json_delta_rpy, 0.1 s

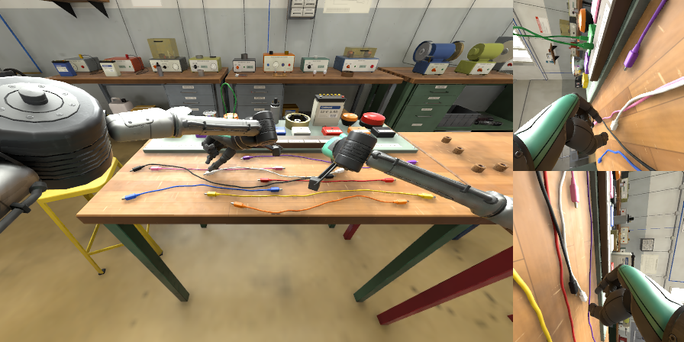R 616 -266 899, 29 -65 -70, 93 36 6, 10, tips 15 29 124, 16 64 125, 7 44 74, -10 40 66, -22 39 59. L 610 144 900, -26 67 -70, -91 -41 -6, 10, tips 15 -29 124, 16 -64 126, 6 -43 75, -10 -40 66, -21 -39 60. Base. Head 0 27. Camera 189 0 1222, 77 0 -64, 0 -100 0

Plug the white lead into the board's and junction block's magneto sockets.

{"right": {"position": {"x": -0.3, "y": -0.1, "z": -2.4}}, "left": {"position": {"x": -0.4, "y": -0.1, "z": -2.9}}}
